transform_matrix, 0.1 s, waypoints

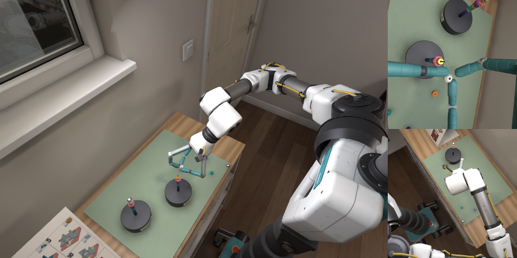R 430 37 1046, 36 42 -83, 93 -24 28, 12, tips 0 -13 168, 10 6 167, -12 7 168. Camera 155 366 1763, 35 -56 -75, -82 -57 4
matrix: 0.085 0.927 0.365 0.430 0.874 -0.245 0.419 0.037 0.478 0.283 -0.832 1.046; gripper: 0.012; thumb: 0.000 -0.013 0.168; index: 0.010 0.006 0.167; middle: -0.012 0.007 0.168

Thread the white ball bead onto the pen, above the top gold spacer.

matrix: 0.083 0.929 0.361 0.427 0.875 -0.242 0.420 0.040 0.477 0.281 -0.832 1.045; gripper: 0.008; thumb: 0.000 -0.012 0.166; index: 0.009 0.005 0.167; middle: -0.010 0.005 0.166
